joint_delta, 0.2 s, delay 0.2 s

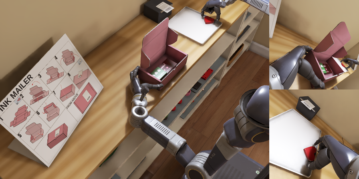R joints 72 69 -78 64 72 -55 -9, 561 -506 826, 0 1 -100, 100 -4 0, 50, tips 15 2 124, 15 91 126, 6 43 74, -10 40 66, -22 39 59. L joints 45 23 -49 76 96 -53 -3, 548 65 851, -4 -97 -22, -100 6 -6, 96, tips 15 22 118, 21 -115 119, 4 -112 122, -13 -110 120, -29 -106 101. Torso joints 513. Base. Camera 87 763 1816, 38 -49 -79, -78 -63 1

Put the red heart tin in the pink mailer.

R500492498496497507494501t500500500i500500500m500500499r500500500l500500500 L501500499501498500503500t499492503i500509504m500504501r501507502l500500500 B500500500
